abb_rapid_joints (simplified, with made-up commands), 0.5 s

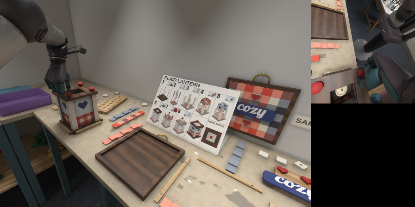R joints -25 55 50 57 -34 104 -168, 448 381 215, 16 20 -97, -59 -77 -26, 22, tips 15 21 124, 16 72 125, 6 44 74, -10 40 66, -21 39 59. Torso joints 676. Base. Camera 265 -339 466, 67 62 -41, 69 -72 4
MoveAbsJ [-24.6,54.8,49.6,57.2,-34.5,103.7,-167.5], v10, fine, tool0;
g_MoveTo 21.7;
Set_thumb [14.8,21.2,124.2];
Set_index [15.5,72.3,125.0];
Set_middle [6.3,43.5,73.8];
Set_ring [-9.9,39.9,66.0];
Set_little [-21.4,39.4,59.3];
Set_torso [675.8];
Set_base [0.0,0.0,0.0];

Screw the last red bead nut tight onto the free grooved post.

MoveAbsJ [-24.6,55.0,49.5,57.1,-34.3,103.7,-167.1], v10, fine, tool0;
g_MoveTo 9.8;
Set_thumb [15.4,30.3,123.7];
Set_index [15.5,63.2,124.8];
Set_middle [6.3,43.6,74.0];
Set_ring [-9.9,39.9,65.6];
Set_little [-21.2,39.3,58.7];
Set_base [0.1,0.1,0.0];
